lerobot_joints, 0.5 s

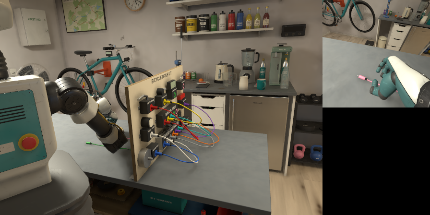R joints 20 34 87 8 -67 77, 561 -508 63, 45 19 -88, 38 -93 0, 12, tips 17 28 106, 18 66 108, 6 43 74, -10 40 66, -21 39 59. Torso joints 359. Base. Camera -750 0 560, 78 -56 -29, -60 -80 -5
{"j1.pos": 19.9, "j2.pos": 34.0, "j3.pos": 86.6, "j4.pos": 8.3, "j5.pos": -66.7, "j6.pos": 77.4, "grip.pos": 13, "thumb_x.pos": 17.3, "thumb_y.pos": 27.6, "thumb_z.pos": 106.5, "index_x.pos": 17.8, "index_y.pos": 65.8, "index_z.pos": 108.0, "middle_x.pos": 6.3, "middle_y.pos": 43.4, "middle_z.pos": 73.8, "ring_x.pos": -9.9, "ring_y.pos": 39.9, "ring_z.pos": 65.9, "little_x.pos": -21.1, "little_y.pos": 39.3, "little_z.pos": 59.3, "t1.pos": 358.8, "forward.pos": 0.0, "left.pos": 0.0, "turn_left.pos": 0.0}

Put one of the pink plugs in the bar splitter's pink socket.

{"j1.pos": 26.5, "j2.pos": 26.6, "j3.pos": 74.0, "j4.pos": 0.9, "j5.pos": -60.6, "j6.pos": 75.7, "grip.pos": 12, "thumb_x.pos": 17.3, "thumb_y.pos": 27.4, "thumb_z.pos": 106.5, "index_x.pos": 17.8, "index_y.pos": 65.9, "index_z.pos": 107.9, "middle_x.pos": 6.3, "middle_y.pos": 43.7, "middle_z.pos": 73.5, "ring_x.pos": -10.0, "ring_y.pos": 40.3, "ring_z.pos": 66.1, "little_x.pos": -21.5, "little_y.pos": 39.3, "little_z.pos": 58.7, "t1.pos": 358.8, "forward.pos": 0.1, "left.pos": -0.1, "turn_left.pos": 0.0}
